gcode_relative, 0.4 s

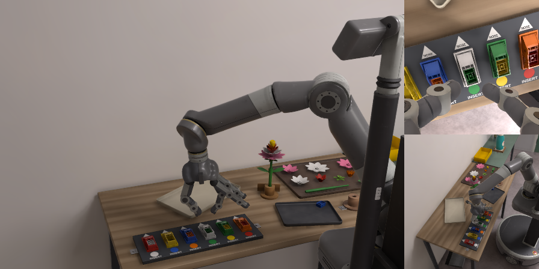R 306 487 105, -2 -12 -99, -15 -98 13, 27, tips 0 -26 176, 30 124 158, 0 24 178, -30 125 157. Camera -927 744 845, 91 -18 -36, -20 -98 0

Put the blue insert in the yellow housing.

G91 G1 X24.4 Y-106.5 Z0.2 A1.9 B-0.4 C-12.4 S28.0
M100 (index) 0.0 0.8 -1.0
